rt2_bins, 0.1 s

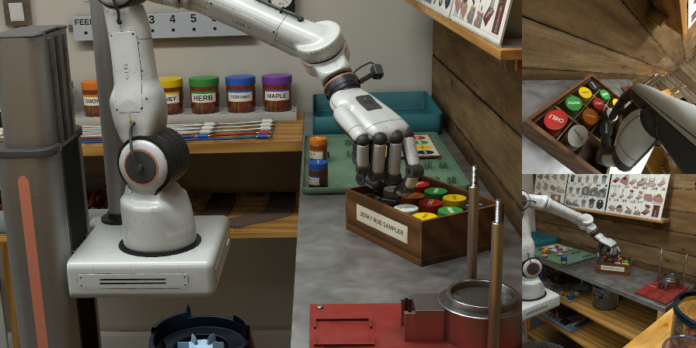R 512 -193 80, 5 -5 -100, 59 -80 7, 22, tips 25 37 155, 24 96 157, 9 64 90, -14 61 80, -31 59 72. Base. Camera 410 -1591 509, -8 96 -26, 100 7 -4

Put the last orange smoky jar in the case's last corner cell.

0 126 138 136 128 128 131 216 128 128 128 128 128 128 128 127 129 128 128 132 129 127 131 128 128 128
